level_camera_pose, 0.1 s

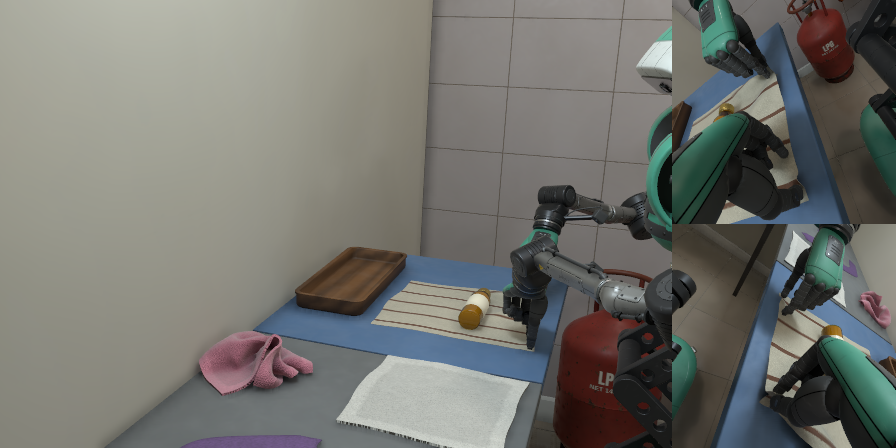R 444 551 1466, -1 100 -1, -56 -1 -83, 0, tips 15 38 125, 17 51 126, 6 45 63, -10 43 56, -22 42 51. L 380 568 1289, 0 100 2, -19 2 -98, 21, tips 15 -21 124, 15 -72 125, 7 -44 74, -10 -40 66, -21 -39 60. Base. Camera 584, 0 26 96, 100 -2 0
R611638617499600499444499417000t500500500i500500500m500500500r500500500l500500500 L595642572500600502481502402021t500500500i500500500m500500500r500500500l500500500 B500500500

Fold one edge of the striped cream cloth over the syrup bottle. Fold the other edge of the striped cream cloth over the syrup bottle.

R611638617499600499445498417000t502523491i504479489r499500500l500500501 L595643572501600502481502402021l500500499
